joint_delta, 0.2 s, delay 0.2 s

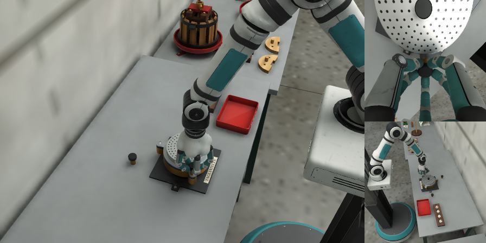R joints -22 35 119 1 27 -137, 474 173 111, 0 0 -100, -93 37 1, 24, tips 0 -20 146, 19 -6 145, 11 16 145, -12 16 145, -19 -6 146. Torso joints 833. Base. Camera 230 870 1010, 27 -67 -69, -92 -39 2

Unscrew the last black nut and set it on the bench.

R498498501494501199502t500499500i501500500m500501500r500501500l499500500
